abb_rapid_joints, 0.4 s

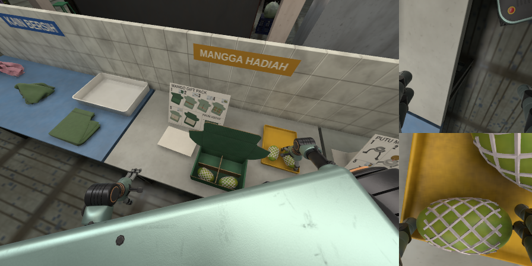R joints -9 45 62 35 -58 -11, 302 -648 34, -1 -26 -97, 100 -5 0, 121, tips 0 -69 146, 12 69 147, -12 69 146. L joints -33 15 132 10 -81 -7, 306 272 168, 29 0 -96, -91 30 -28, 126, tips 0 75 145, 12 -74 147, -12 -74 147. Torso joints 927. Base. Head -12 58. Camera 119 -16 854, 52 -11 -85, -21 -98 0
T_ROB_R: MoveAbsJ [-9.2,44.7,61.8,35.3,-57.7,-10.9], vmax, fine, tool0;
T_ROB_R: g_MoveTo 120.9;
T_ROB_R: Set_thumb [0.0,-69.3,145.7];
T_ROB_R: Set_index [11.5,68.8,146.9];
T_ROB_R: Set_middle [-11.5,68.7,146.4];
T_ROB_L: MoveAbsJ [-33.4,15.1,131.8,9.7,-80.5,-7.2], vmax, fine, tool0;
T_ROB_L: g_MoveTo 126.1;
T_ROB_L: Set_thumb [0.0,75.1,145.4];
T_ROB_L: Set_index [11.5,-74.1,146.5];
T_ROB_L: Set_middle [-11.5,-74.0,146.5];
Set_torso [926.5];
Set_base [0.0,0.0,0.0];
Set_head [-12.1,58.1];

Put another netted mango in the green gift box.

T_ROB_R: MoveAbsJ [-9.4,44.7,61.9,35.3,-57.6,-10.7], vmax, fine, tool0;
T_ROB_R: g_MoveTo 99.2;
T_ROB_R: Set_thumb [0.0,-62.8,145.7];
T_ROB_R: Set_index [11.5,56.3,147.0];
T_ROB_R: Set_middle [-11.5,58.6,146.7];
T_ROB_L: Set_middle [-11.5,-74.1,146.5];
Set_base [0.0,0.1,0.0];
